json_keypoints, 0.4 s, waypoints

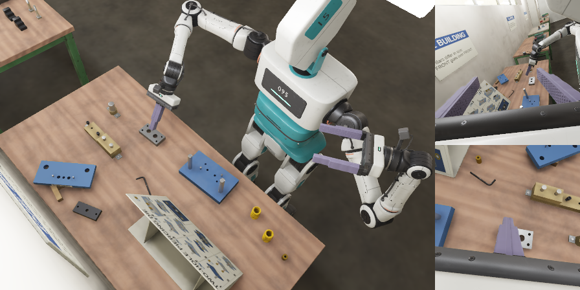R 513 -314 124, 52 13 -84, 24 -97 0, 0. L 282 251 491, 51 -85 -15, -85 -47 -22, 128. Base. Camera 889 434 1283, -39 -38 -84, -77 63 7
{"right": {"points": [450.3, -329.8, 225.1, 510.7, -304.5, 124.1, 515.5, -323.9, 124.0]}, "left": {"points": [220.7, 353.0, 508.6, 218.4, 216.3, 474.4, 344.8, 286.1, 506.9]}, "base": [0.0, 0.0, 0.000]}

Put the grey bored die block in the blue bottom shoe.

{"right": {"points": [442.7, -361.8, 181.1, 497.6, -311.6, 79.4, 512.5, -386.9, 79.3]}, "left": {"points": [220.6, 352.7, 508.8, 218.4, 216.0, 474.5, 344.7, 285.8, 507.1]}}
